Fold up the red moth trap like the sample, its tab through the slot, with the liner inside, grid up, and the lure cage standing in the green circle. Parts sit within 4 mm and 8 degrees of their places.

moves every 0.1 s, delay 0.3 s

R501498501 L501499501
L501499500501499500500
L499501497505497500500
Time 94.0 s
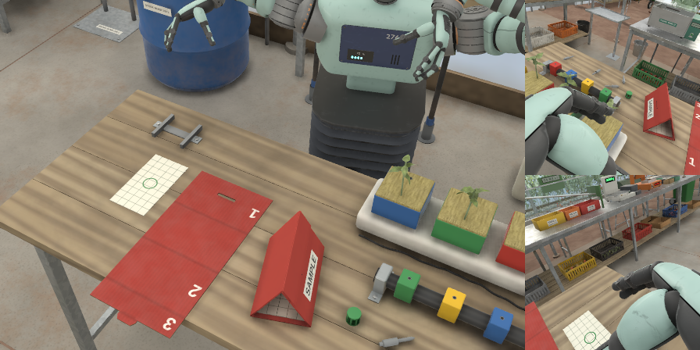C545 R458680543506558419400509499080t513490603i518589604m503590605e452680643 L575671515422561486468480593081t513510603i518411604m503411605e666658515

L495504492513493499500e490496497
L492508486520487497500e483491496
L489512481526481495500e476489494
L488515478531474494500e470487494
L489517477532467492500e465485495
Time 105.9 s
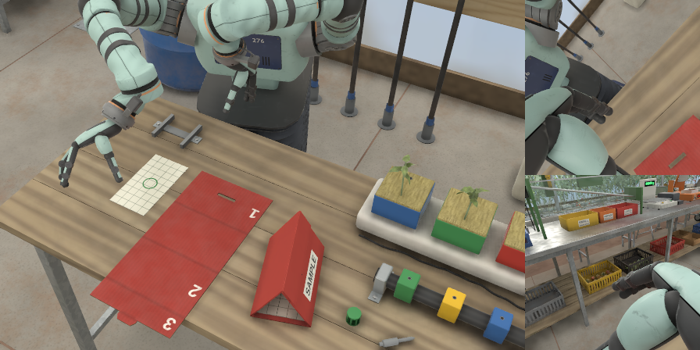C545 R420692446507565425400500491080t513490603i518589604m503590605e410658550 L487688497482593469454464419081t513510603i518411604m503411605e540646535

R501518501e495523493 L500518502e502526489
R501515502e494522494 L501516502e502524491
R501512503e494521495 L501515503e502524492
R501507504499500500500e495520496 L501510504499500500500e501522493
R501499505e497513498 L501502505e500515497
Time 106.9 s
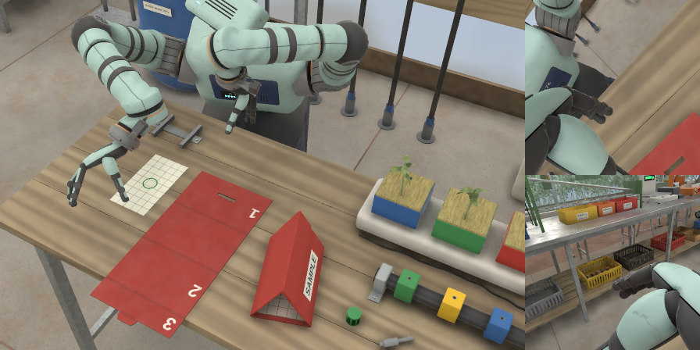C545 R420705448507564424400500491080t513490603i518589604m503590605e403676548 L487702499482593468454463419081t513510603i518411604m503411605e544668528

R500508492t500505501i500495501m500495500 L500510499495500503500t500494501i500506501m500506500
R500514485 L501518501491500506500t500489501i500511501m500512500
R500520478i500495501m500495500 L501526502489500509500t500489501i500512501m500512500
R500524474t500506500i500495500m500495500 L500530501489500510500t500488500i500511500m500512500
R499527472t500506500i500495500m500495500 L499532501490500508500t500489500i500511500m500512500
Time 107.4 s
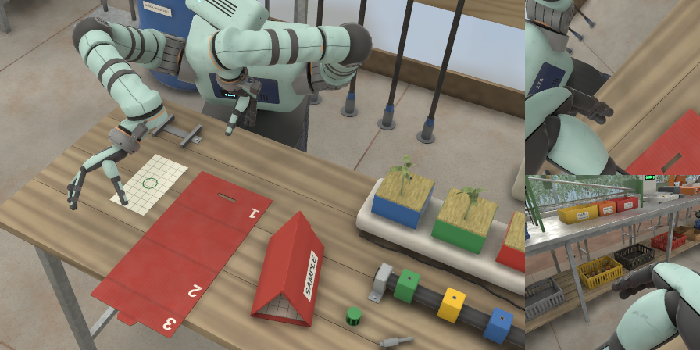C545 R420708445507564424400500491080t513492604i518586605m503587605e403677547 L486705499479590463455457421080t513507604i518415605m503414605e546669527

R498528472t500505500i500496500m500495500 L499532501493500506500t500488500i500510500m500512500
R498527475t500505500i500496500m500495500 L499531501t500488500i500511500m500512500
R498527477500499501500t500506500i500496500m500495500 L499530500503500499500t500496500i500502500m500501500
R498528479t500506500i500496500m500495500 L499530500509500494500t501487498i500508499m500504499
R499528482t500505500i500496500m500495500 L498529499513500490500t500498500i500503500m500503500
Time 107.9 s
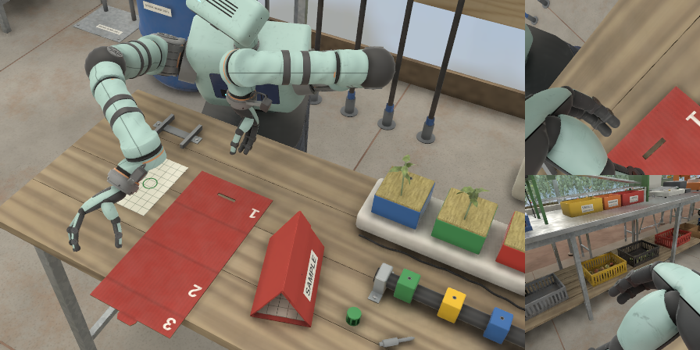C545 R419722430507565424400500491066t513500604i518579605m504580605e410689536 L486722499467579448463438431044t513489605i518433606m503433605e559679520

R499524486499500500500t500505500i500496500m500495500 L498524499513500490500t500497499i500505499m500503499
R499518490t500505500i500496500m500495500 L498517500511500491500t501487497i500510498m500506499
R500509496t500505500i500496500m500495500 L499508501507500495500t500501500i500499500m500501500
Rt500504500i500496500m500495500 Li500497501
Rt500504500i500495500m500495500 Lm500498501
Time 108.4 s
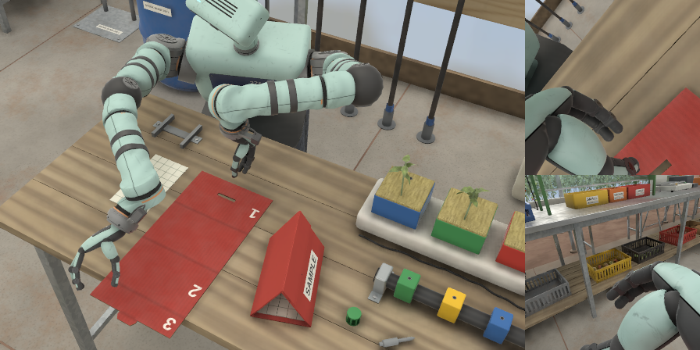C545 R418737419507565424400500490051t513508604i518572605m504572605e418703528 L485738498479591464456458421028t513481604i518441605m504439605e553686514

Rt500504500i500495500m500495500 L501499501
Rt500504500i500495500m500495500
Rt500504500i500495500m500495500
R500499502t500504500i500495500m500495500 L500499501
Rt500504500i500494500m500495500
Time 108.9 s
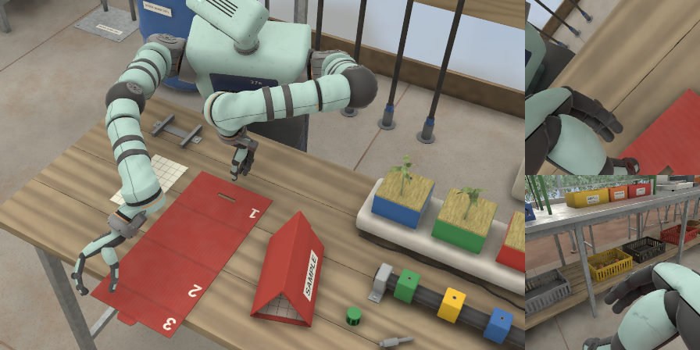C545 R419738418507565424400500490038t513514604i518565605m504564605e420706526 L485739498481593467455462419029t513482604i518440606m504440605e550687513

R499499503t500504500i500494500m500495500
Rt500504500i500494500m500495500
Rt500504500i500494500m500495500
Rt500504500i500494500m500495500
Rt500504500i500494500m500495500
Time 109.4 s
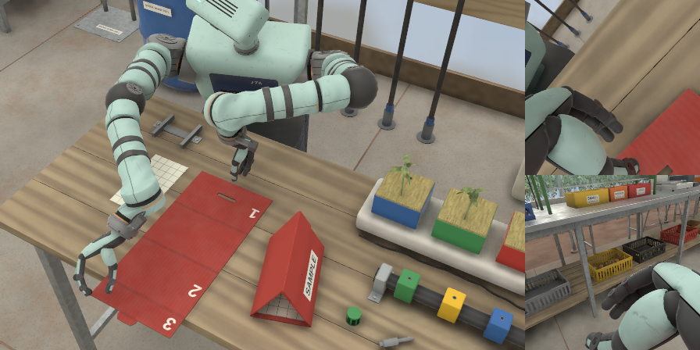C545 R418738418507565424400500490024t513520604i517557606m504557605e420707526 L485739498481593467455462419030t513482604i518440606m504440605e550687513

Rt500504500i500494500m500495500
Rt500505500i500494500m500495500
Rt500505500i500493500m500495500
Rt500505500m500495500
Rt500505500i500496499m500495500
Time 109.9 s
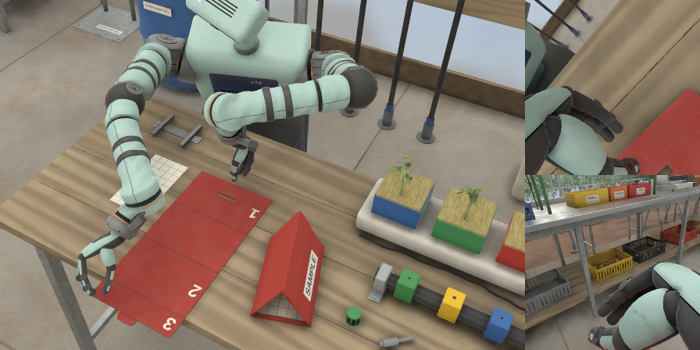C545 R418738418507565424400500490011t513525605i517548606m504549605e420707526 L485739498481593467455462419030t513482604i518440606m504440605e550687513

Rt500505500 L499503502
Rt499505500 L498509504500500499500
Rt500505500 L498512504
Rt500508497i500495498m500497498 L497513504
Rt502517493i499488495m500494497 L497511503
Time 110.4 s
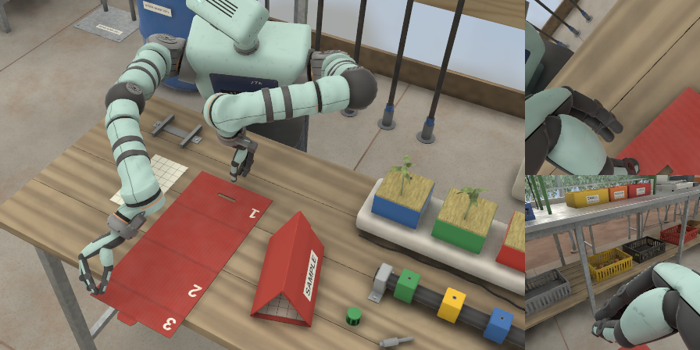C545 R418738418507565424400500490000t513532605i518542605m504542606e420707526 L485742499482593467454463419030t513482604i518440606m504440605e549688513

Rt501512495i499491497m500496498 L497508503
Rt501502499i499497499m500499500 L497505500
L497502497
Rt500502499i499498499m500501500 L496501493
Rm500500499 L494501489i500498500
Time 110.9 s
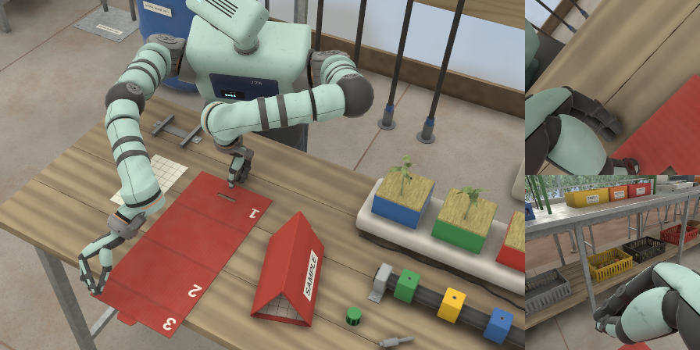C545 R418738418507565424400500490000t512536604i519542605m503540605e420707526 L483747500482593468454463419029t513482604i518440605m504440605e548690511

R500499501 L492501485
L490501483
L491501484499500500500
Ri501500500 L494501488
L499499497i500497501
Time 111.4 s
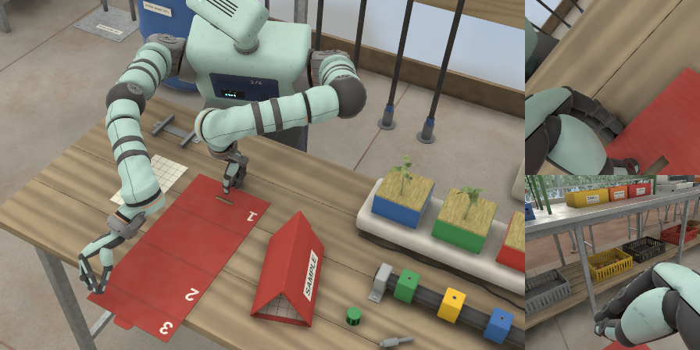C545 R418738418507565424400500490000t511533604i518540605m503541604e420707526 L479747493482593468454464419029t513482604i518440605m504440605e542691511

L503496505
L505492511498500501500m500499500
Ri500501500 L505488516496500502500
L503487521490500506500i500501500
L500488525484500510500
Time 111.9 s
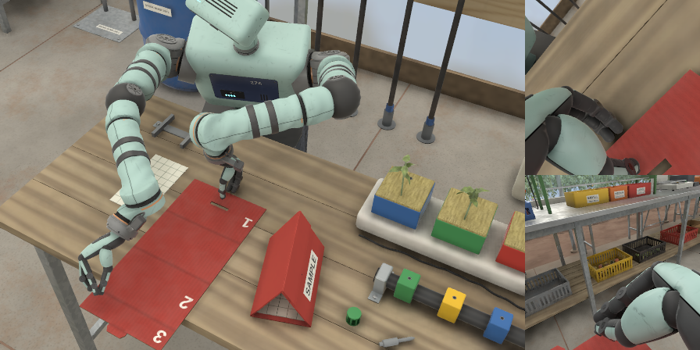C545 R418739418507565424400500490000t512534604i518540605m503541604e420707526 L479747492482593467454463419030t513482604i518439606m504440605e541691511

Rt501503499 L497489525479500512500
L496489524476500513500
L496491521478500513500
L497494517483500510500
Rm500500501 L498496510491500506500
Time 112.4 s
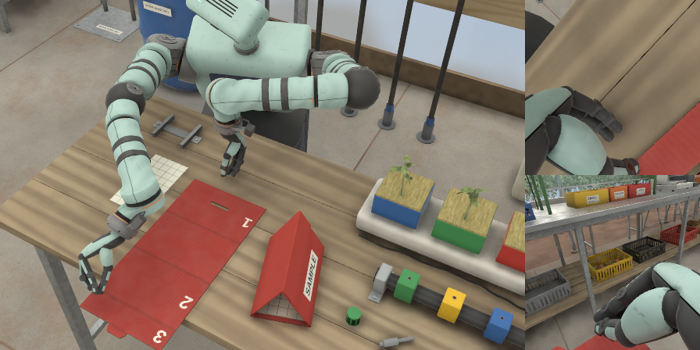C545 R418738418507565424400500490000t512533604i518540605m503541604e420707526 L478740504467572439464431438031t513482604i518439606m503439605e553686514

hold
L500499501500500500500
hold
hold
hold
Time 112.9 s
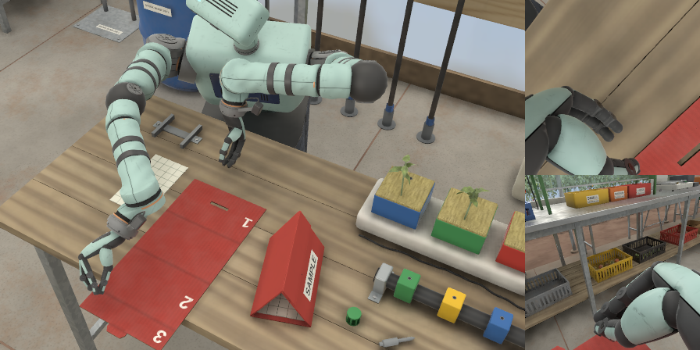C545 R418739418507565424400500490000t512533604i518540605m503541605e420707526 L477738508460557429472418450031t513482604i518439606m503439605e555684515

R499505507
R498513510
R497515509t500503498
R497514508i500501500
R499510506 L501498501
R500506503
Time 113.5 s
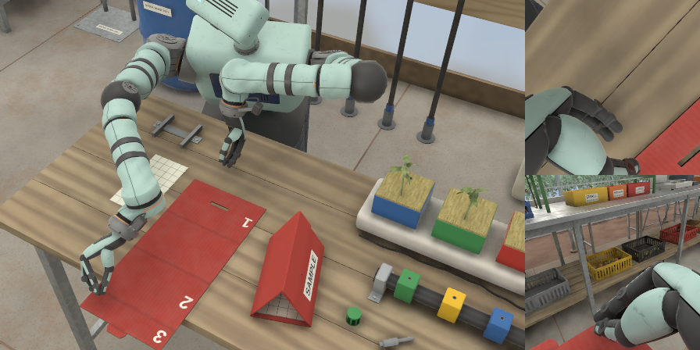C545 R417743420507564424400500490000t512533604i518540605m503541605e416706527 L477738508460558429472418450031t513482604i518439606m503439605e555684515

R500504502 L501498502
R500504502
R501504502
R501503502 L501499501
R500502502
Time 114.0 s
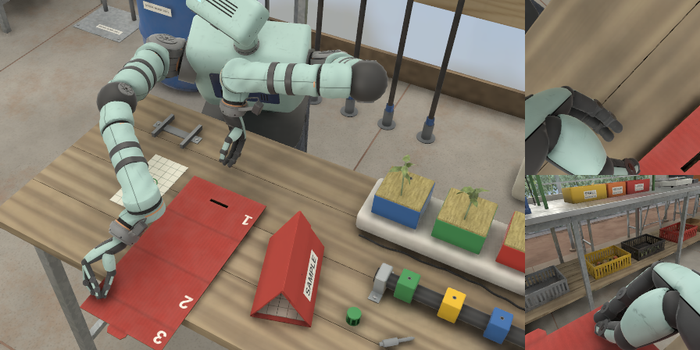C545 R417747421507564424400500490000t511533603i518540605m503541605e415707527 L477738508460558429472418450031t513482604i518439606m503439605e555684515

hold
hold
R500499501
hold
hold
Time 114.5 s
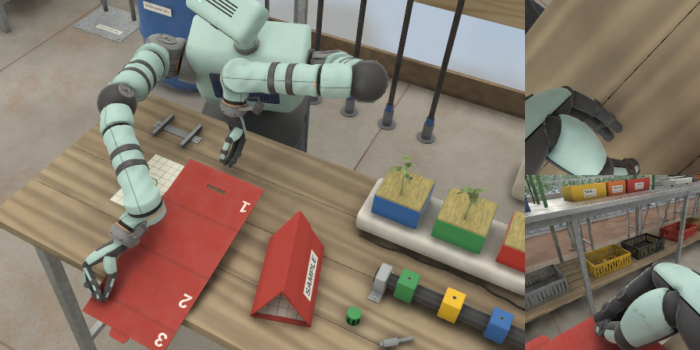C545 R417749421507565424400500490000t511533603i518540605m503540605e415708527 L477738508460558429472418450031t513482604i518439606m503439605e555684515

hold
hold
L500498502
R501498502 L500497502
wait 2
Rm500499499
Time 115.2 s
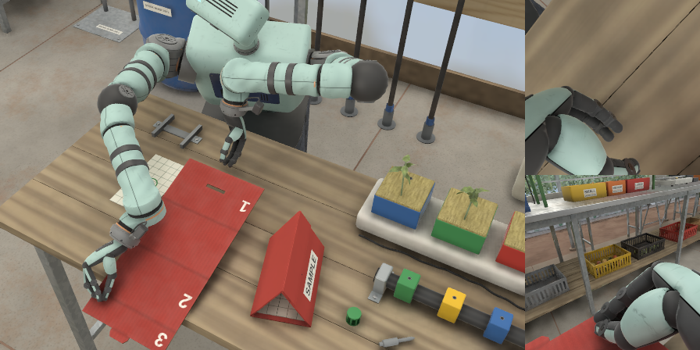C545 R417749421507565424400500490000t511533603i518540605m503541605e415708527 L477738508460558429472418450031t513482604i518439606m503439605e555684516

hold
R500498502t501504499 L500498501
L498493497
L495488492
L493486488
L492487486499501501500t500498500i500505499m500503500
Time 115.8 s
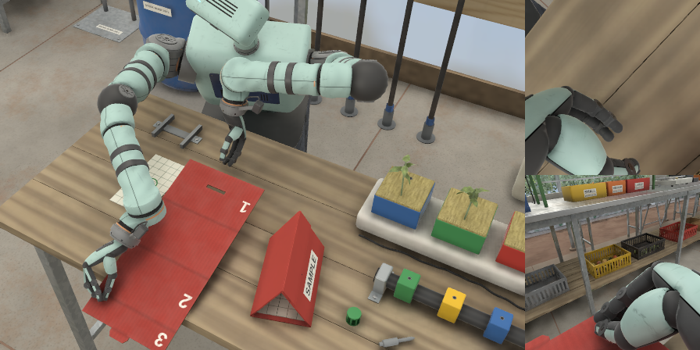C545 R417749421507565424400500490000t511533603i518540605m503541605e415708527 L477737508460558429472418450031t513482604i518439606m503439605e555684516

L491491485t500496500i500507499m500505500
L491496485i500506500m500505500
L491500485t500496500m500505500
L491502485
L492502487t500497500i500501500
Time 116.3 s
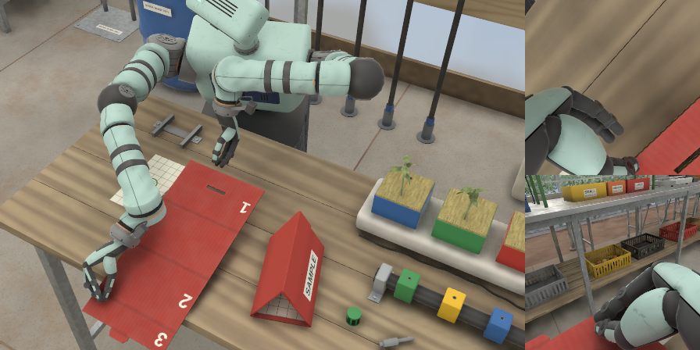C545 R417749421507565424400500490000t511533604i518540605m503541604e415708527 L473732500459557429472418450024t513480604i518444605m504442605e553683516

L495502491t500497499i500504499
L498500496t499500500i500501500
L499499500t500498500i500502500m500501500
Lt500493499i500505499m500503499
Lt500497501i500502500m500503500
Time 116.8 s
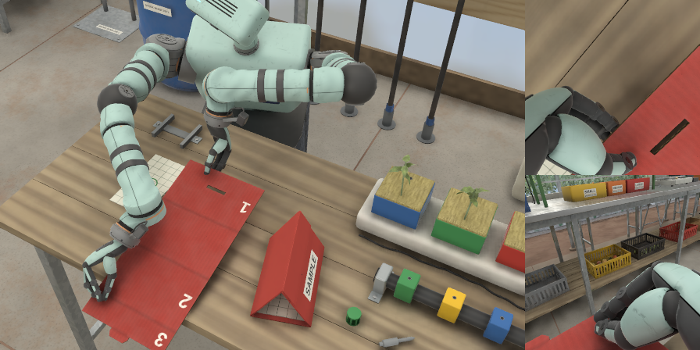C545 R417749421507565424400500490000t512533604i518540605m503540604e415708527 L469733493459557429472418450016t513475604i518448605m504446605e549685514

Lt500498500i500504500m500505500
Lt500498501i500503501
Lt500496500i500505500m500505500
Li500506500m500505500
Lt500495500m500505500
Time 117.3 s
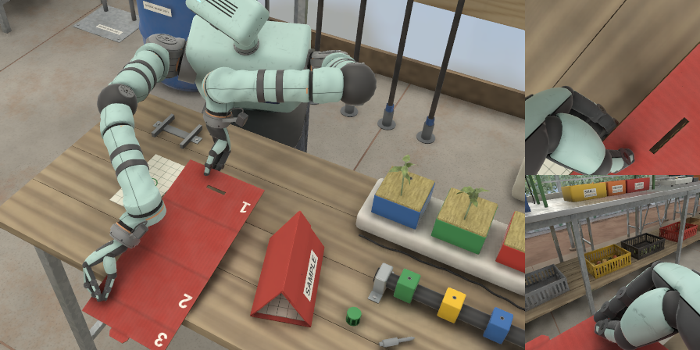C545 R417749421507565424400500490000t512533603i518540605m503540604e415708527 L468733493459557429472418451008t513472604i518451605m504450605e549685514

Lt500499500i500503499m500501500
Lt500492497i499506497m500501499
Ri500500499 Lt501485494i499510496m500503498
Rt501504499 Lt502482492i499511495m500505497
Lt502484493
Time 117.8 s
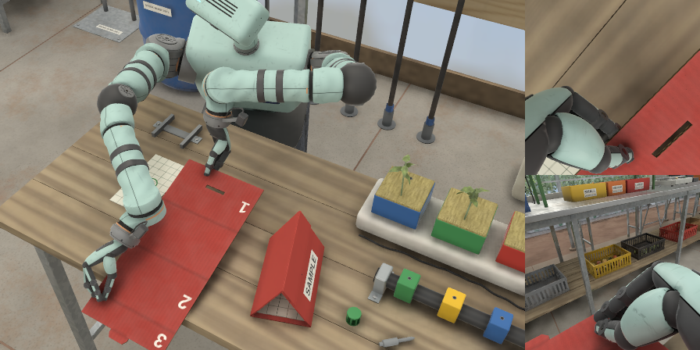C545 R417749421507565424400500490000t512533603i518541605m503540604e415708527 L468733493459557429472418451001t513469605i518456606m504455605e549685514

Lt502484494i499512495m501506497
Rt501504499
R501497503
R502488506501501498500
R504479509502502496500
R506478514504502495500 L502499504e500498501
R509484518506502494500 L503500507
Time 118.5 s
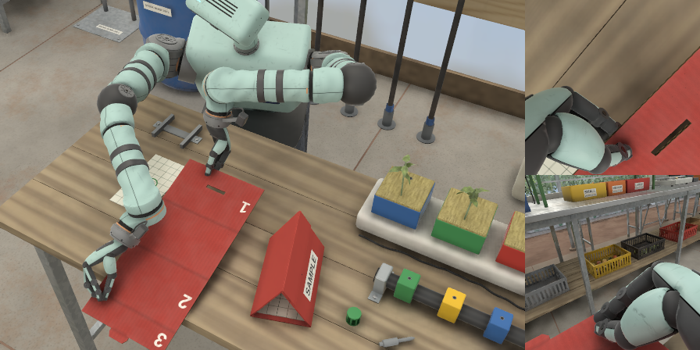C545 R417749422507565424400500490000t511533604i518540605m503540604e414707527 L468733493459557429472418451000t513467604i519457606m504456605e549685514

R512490524508502491500 L504501511
R515496531510503487500 L506503515
R519497539513505484500 L508503518
R523497545516506481500 L509503520
R525497549518506479500 L510504522
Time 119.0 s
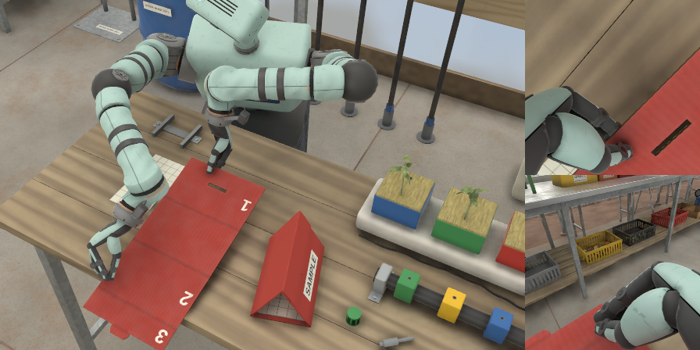C545 R422741431514571431401514495000t511533604i518540605m503540604e410697532 L470734497459557428472418451000t513467604i519457606m504456605e550684515

R526498551519506478500 L510505523
R525499550519506478500 L509505522
R524499549519506479500i500501500 L509505521
R522499544517505481500 L508504519501500499500
R519499537514505484500 L507503516t502483493m499504498
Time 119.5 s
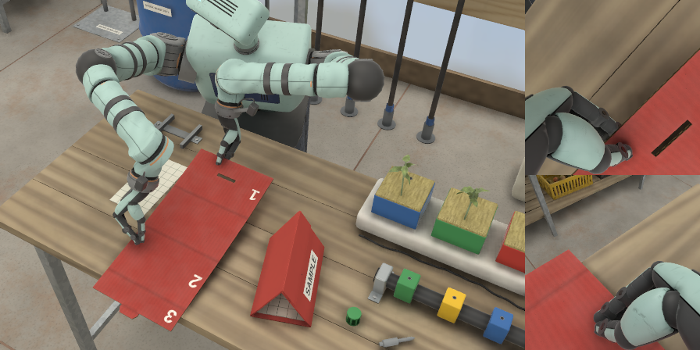C545 R434741454533579449411545513000t511533604i518540605m503540604e403691537 L474737507459556428472417451000t513467604i519457606m504456605e553683516

R514499528511503489500 L505502512
R509500519507502493500t500503499 L503501508
R505504510504501496500
R502508504
R501514502 L500499499
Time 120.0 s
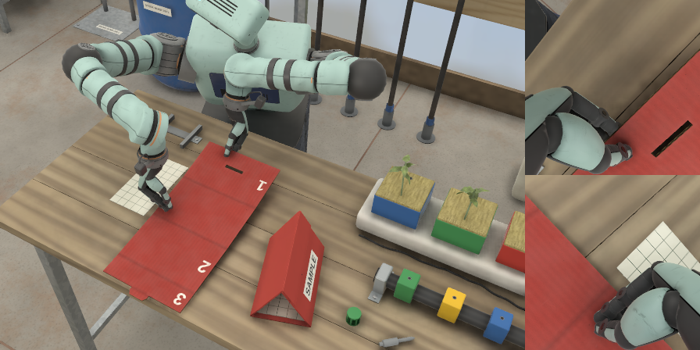C545 R446741477554577467431563536000t511533604i518540605m503540604e394691542 L478739516459557428472418451000t513467604i519457606m503456605e554683516

R501517502 L499499498
R501515502 L498498498
R501511501m500501501 L498497498t502488495i498510496m501504498
R501509500 L498494496t500496499i499504499m500502500
L497490493t500501500i500500499m499500500
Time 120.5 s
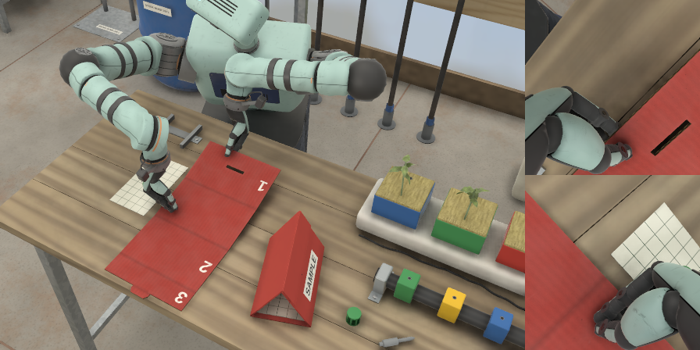C545 R447747478556577468433564538000t511533604i518540605m504539604e393694541 L478740516459557429472418450000t514467604i519456606m503455605e554684516

Ri501504501 L496484490t500502500i500499499m500499499
Rt501505498m499506502 L495480489t500502500i500498499m500498499
L495480488t500503500i500498500m500498500
Rm499506503 L494482487500500500500t500506500i500494500m500495500
L493483486502500499500t499510500i499489499m500490499
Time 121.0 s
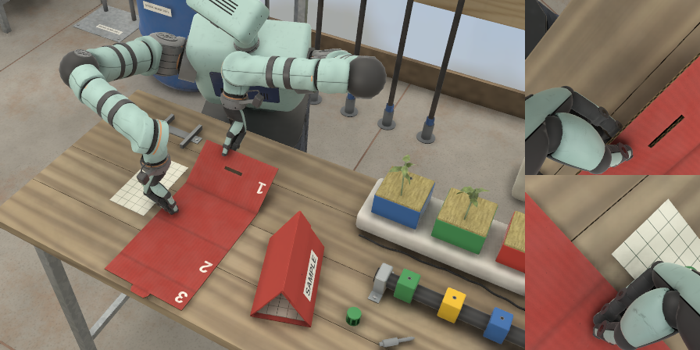C545 R447749479556577469433564538000t511531604i518537604m504535602e393695541 L477736513459557429471418450001t514468604i519454606m503454605e554683516

L492484485504500498500i499489498m501490498
L491485483504500498500i498492498m501493498
Ri501505501 L491488482503500498500i498497499m501497499
L491491483502500498500i498500500m501501500
L491494484501500499500i498502500m501503500
